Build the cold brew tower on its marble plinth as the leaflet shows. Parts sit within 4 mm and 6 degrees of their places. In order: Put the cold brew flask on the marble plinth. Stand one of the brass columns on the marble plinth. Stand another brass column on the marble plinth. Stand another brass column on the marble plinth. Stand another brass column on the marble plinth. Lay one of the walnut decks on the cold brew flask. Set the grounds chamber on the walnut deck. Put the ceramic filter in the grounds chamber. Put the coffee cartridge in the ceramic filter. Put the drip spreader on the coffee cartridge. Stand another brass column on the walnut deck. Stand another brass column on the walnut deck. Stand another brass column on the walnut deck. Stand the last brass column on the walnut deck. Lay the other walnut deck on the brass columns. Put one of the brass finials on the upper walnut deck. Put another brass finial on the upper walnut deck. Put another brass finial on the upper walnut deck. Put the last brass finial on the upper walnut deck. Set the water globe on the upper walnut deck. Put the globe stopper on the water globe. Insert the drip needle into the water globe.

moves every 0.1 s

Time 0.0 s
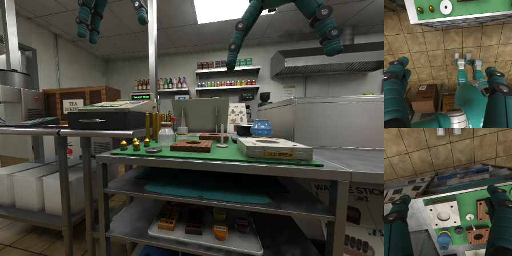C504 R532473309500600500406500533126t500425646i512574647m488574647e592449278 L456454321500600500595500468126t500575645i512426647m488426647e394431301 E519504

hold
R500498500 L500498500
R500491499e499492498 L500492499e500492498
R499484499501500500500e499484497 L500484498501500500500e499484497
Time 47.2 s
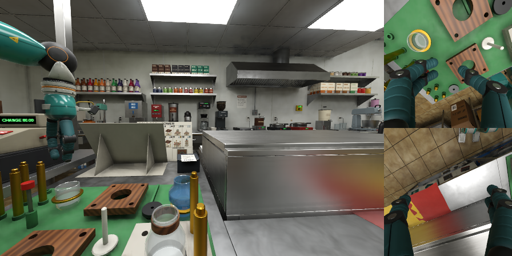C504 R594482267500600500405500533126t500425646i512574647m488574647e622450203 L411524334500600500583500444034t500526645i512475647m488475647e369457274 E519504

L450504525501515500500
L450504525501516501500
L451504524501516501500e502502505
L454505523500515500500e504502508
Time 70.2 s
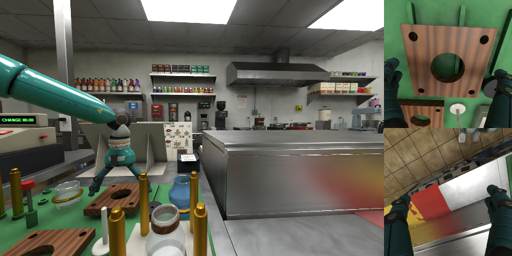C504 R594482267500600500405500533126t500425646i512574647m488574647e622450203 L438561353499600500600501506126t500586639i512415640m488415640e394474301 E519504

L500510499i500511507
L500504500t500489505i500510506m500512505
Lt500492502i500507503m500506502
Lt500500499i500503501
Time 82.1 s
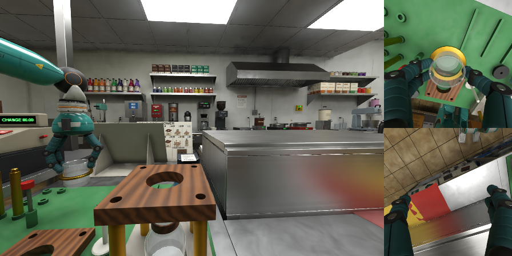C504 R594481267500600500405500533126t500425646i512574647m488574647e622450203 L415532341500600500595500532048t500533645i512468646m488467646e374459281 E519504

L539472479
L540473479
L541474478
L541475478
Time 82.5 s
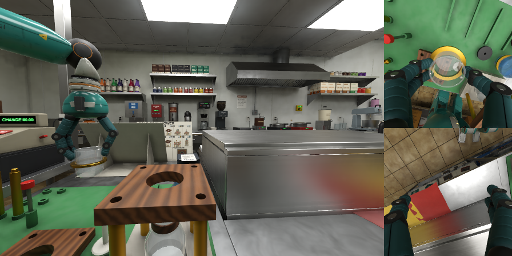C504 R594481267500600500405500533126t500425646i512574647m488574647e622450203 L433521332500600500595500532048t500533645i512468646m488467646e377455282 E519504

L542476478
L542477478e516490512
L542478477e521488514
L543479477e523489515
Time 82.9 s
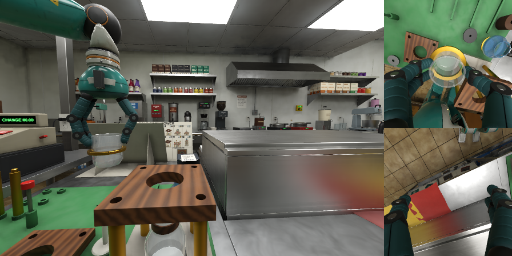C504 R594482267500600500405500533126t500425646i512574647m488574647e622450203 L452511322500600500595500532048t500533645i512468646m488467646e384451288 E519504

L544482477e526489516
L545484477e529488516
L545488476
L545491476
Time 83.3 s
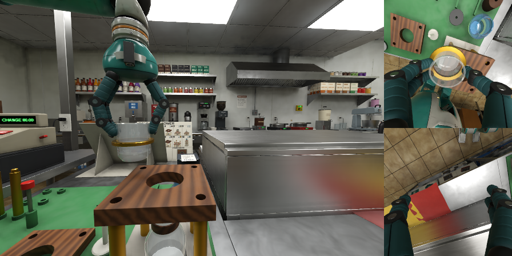C504 R594482267500600500405500533126t500425646i512574647m488574647e622450203 L472505312500600500595500532048t500533645i512468646m488467646e397447295 E519504

L543498477
L538505480
L525509487
L512510494
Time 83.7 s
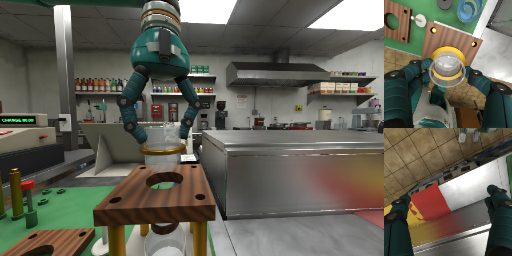C504 R594482267500600500405500533126t500425646i512574647m488574647e621450203 L485507305500600500595500532048t500533645i512468646m488467646e410445301 E519504

L504507497
hold
hold
hold
L499501501
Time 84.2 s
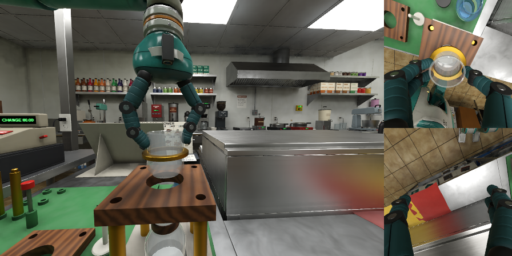C504 R594482267500600500405500533126t500425646i512574647m488574647e622450203 L486509304501600500595499532048t500533645i512468646m488467646e411446301 E519504

L499503501
L498504500
L499505499e499499499
L499505500e500499499
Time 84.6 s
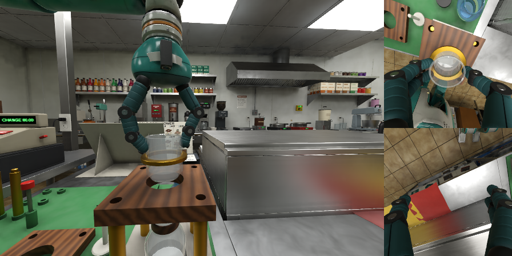C504 R594482267500600500405500533126t500425646i512574647m488574647e622450202 L485511304501600500595499532048t500533645i512468646m488467646e411447301 E519504

L500505500
L500506500
L500505500
L500505500
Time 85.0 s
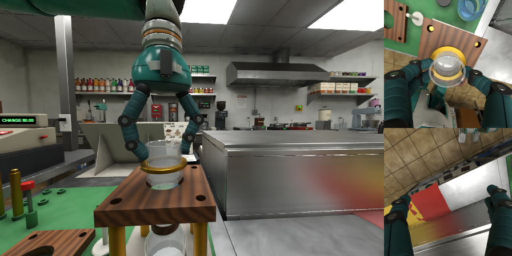C504 R594482267500600500405500533126t500425646i512574647m488574647e621451202 L485513304501600500595499532048t500533645i512468646m488467646e411447302 E519504

L500505500
L500505500
L500505500
L500505500
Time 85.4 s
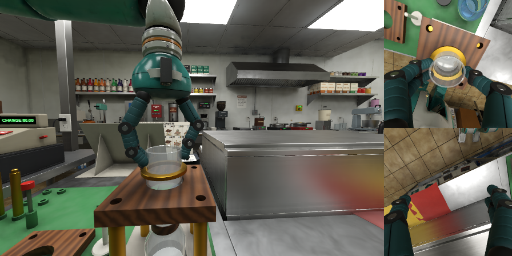C504 R594482267500600500405500533126t500425646i512574647m488574647e621451202 L485516304501600500595499532048t500533645i512468646m488467646e411449302 E519504

L500505500
L500505500
L500505500
L500505500
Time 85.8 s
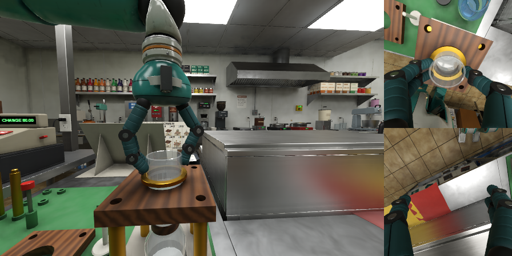C504 R594482267500600500405500533126t500425646i512574647m488574647e621451202 L485518304501600500595499532048t500533645i512468646m488467646e411450303 E519504

L500505500
hold
L500501500
hold
hold
L500500500
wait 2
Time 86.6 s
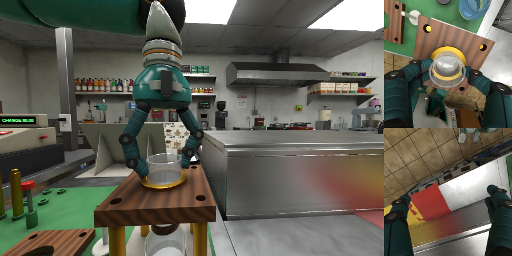C504 R594482267500600500405500533126t500425646i512574647m488574647e621451203 L485519304501600500595500532048t500533645i512468646m488467646e411450303 E519504

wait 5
Lt500481495i500517496m500517496
Lt500494499i500505499m500505499
Lt500501500i500499500m500499500
Lt500502500i500498500m500498500
Lt500503500i500497500m500497500
Lt500504500i500496500m500496500
Lt500510500i500489500m500490500
Lt500508500i500492500m500492500
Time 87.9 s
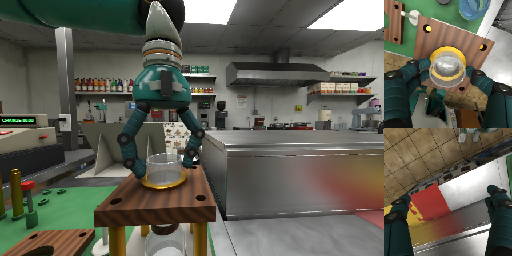C504 R594482267500600500405500533126t500425646i512574647m488574647e621451202 L485519304501600500595499532061t500539645i512461646m488461646e411450303 E519504

Lm500495500
hold
L500498500
L500493500
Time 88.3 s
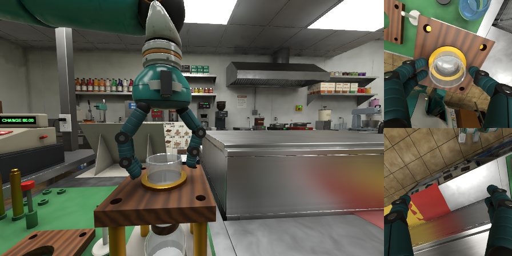C504 R594482267500600500405500533126t500425646i512574647m488574647e621451202 L485519304501600500595499532071t500545645i512456646m488456646e411450303 E519504

L500486500t500494500i500505500m500505500
L500479499t500487500i500512500m500512500
L497476500500499500500i500512500m500512500
L487484504500497500500t500488500i500512500m500512500
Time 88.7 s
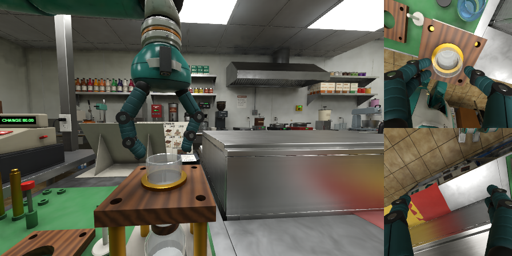C504 R594482267500600500405500533126t500425646i512574647m488574647e621451202 L485511304501600500595499532052t500535645i512465646m488465646e410447301 E519504

L475495509500495500500t500489500i500512500m500512500
L463504513500492500500t500496500i500504500m500504500
L455510516500490501500t500493498i500506499m500506499
L452517517499490501500t500497500i500504500m500504500e461507480
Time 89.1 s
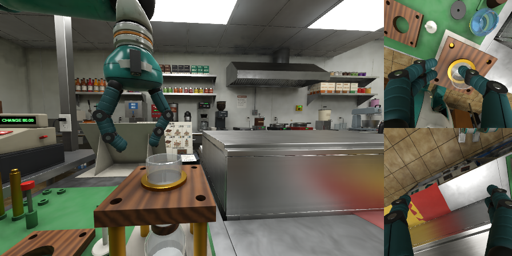C504 R594482267500600500405500533126t500425646i512574647m488574647e622451202 L470511309501600500590499543035t500526645i512474646m488474646e397449296 E519504

L454522516500490500500t500496500
L461527513500491500500t500497500i500503500m500503500
L469531510500493501500t500487496i500511497m500511497
L482529507t500496499i500504499m500503499
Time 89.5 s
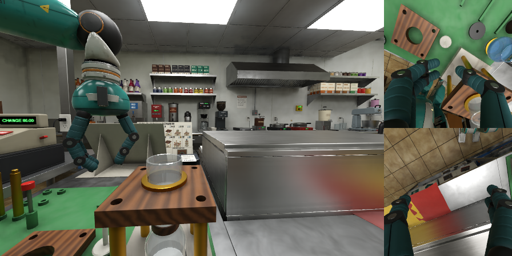C504 R594482267500600500405500533126t500425646i512574647m488574647e622451202 L453523315500600500584500554022t500519644i512480646m488480646e384454288 E519504

L492526503500499500500t500491497i500508498m500508498
L498531501500499500500t500507503i500495502m500496502
L500535500i500495502
L500529500
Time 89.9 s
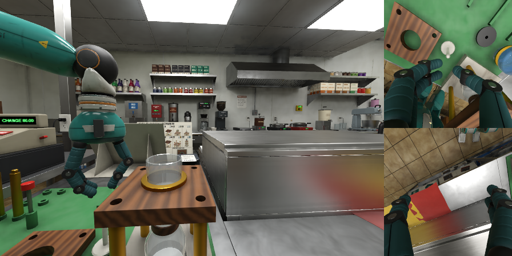C504 R594482267500600500405500533126t500425646i512574647m488574647e621451202 L450537316500600499583500555020t500519645i512481646m488482646e383459290 E519504

L500518500
L500509500
Lm500499500
hold
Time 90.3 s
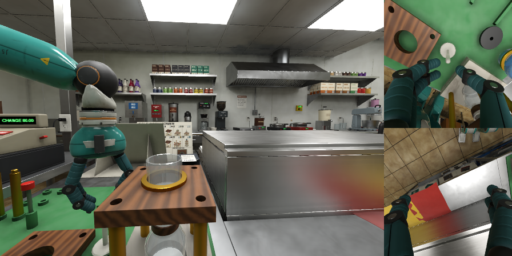C504 R594482267500600500405500533126t500425646i512574647m488574647e621451202 L450542316500600500583500555026t500522646i512479647m488479647e384461291 E519504

hold
L500503499
L500508499
L500514500e504502504
L501518500t500496500i500504500m500504500
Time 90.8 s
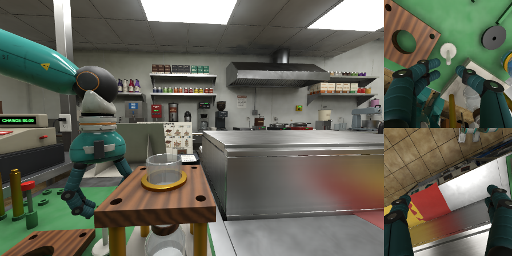C504 R594482267500600500405500533126t500425646i512574647m488574647e622451203 L450545316500600500583500555026t500522646i512479647m488479647e385461292 E519504

L501515500t500492500i500507500m500508500
L500509500t500496499i500503499m500503499
L499505500t500497500i500503500m500503500
Lt500495500i500505500m500505500
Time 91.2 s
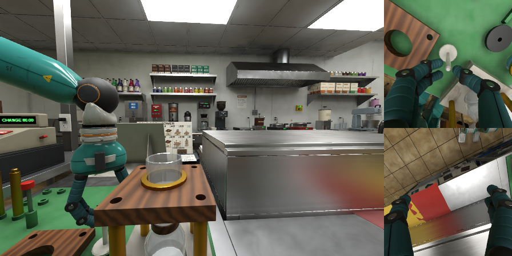C504 R594482267500600500405500533126t500425646i512574647m488574647e622450203 L451550316500600500583500555015t500516645i512484646m488484646e385463293 E519504

Lt500496500i500504500m500504500
Lt500495500i500505500m500505500
Lt500495500i500505500m500505500
Li500505500
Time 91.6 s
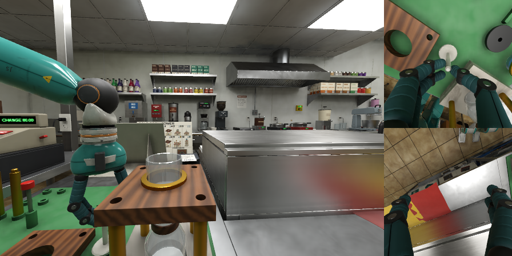C504 R594482267500600500405500533126t500425646i512574647m488574647e622450203 L451550316500600500583500555005t500511646i512489647m488489647e385463293 E519504

Lt500501500i500501500m500505500
Lm500505500
Lt500496498i500504498m500501499
Lt500491497i500506498m500502498
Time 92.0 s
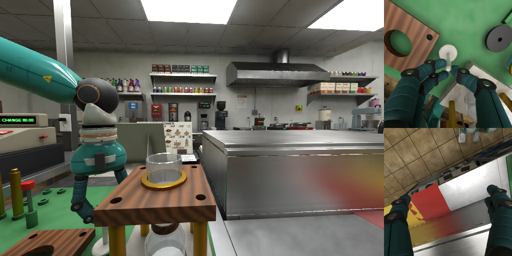C504 R594482267500600500405500533126t500425646i512574647m488574647e622450203 L451550316500600500583500555003t500511646i512489647m488494647e385463293 E519504

Lt500490497i500507498m500503498
Li500507497
Lt500494497i500509496
hold
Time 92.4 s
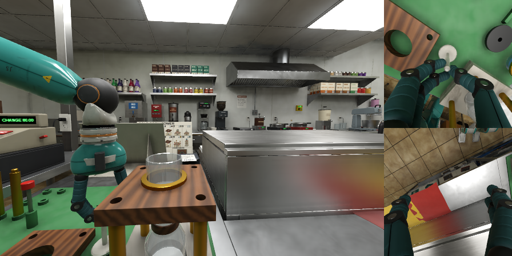C504 R594482267500600500405500533126t500425646i512574647m488574647e622450203 L451550316500600500583500555000t500508645i512489647m488496645e385463293 E519504

Li500509497
hold
L501499500
L500494500
L500485500
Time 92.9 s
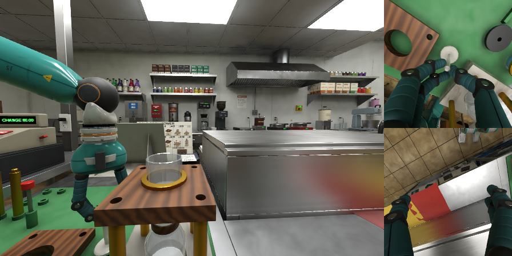C504 R594482267500600500405500533126t500425646i512574647m488574647e622450203 L451549316500600500583500555000t500508645i512489647m488497645e385462293 E519504

L500472500
L500461500
L501458499
L502458499500501500500
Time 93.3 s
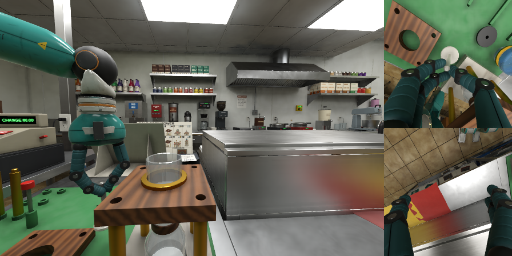C504 R594482267500600500405500533126t500425646i512574647m488574647e622450203 L451534316500600500583500555000t500508645i512489647m488497645e383457289 E519504

L506455498500502501500
L510451496500502501500e507481498
L515451494499503500500
L519452493499504500500
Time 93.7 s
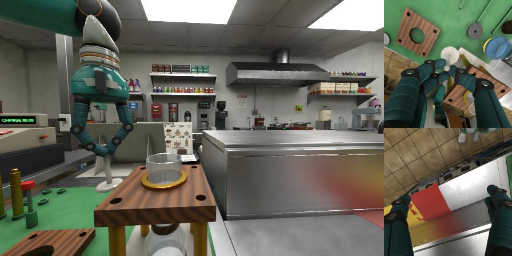C504 R594482267500600500405500533126t500425646i512574647m488574647e621450202 L455513314500600500585500553000t500508645i512489647m488497645e385450288 E519504

L523455491500505501500
L528458489500506501500
L535467486500508501500
L541476484500509501500e537484514
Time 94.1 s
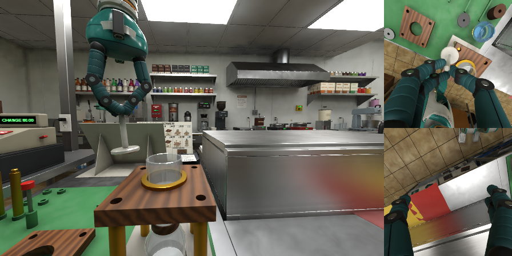C504 R594482267500600500405500533126t500425646i512574647m488574647e622450203 L467495309499600500590501544000t500508645i512489647m488497645e396443293 E519504

L543489484500509501500e540485513
L540499485500508501500t500495499i500510496
L528506489499506500500
L516507494500504499500
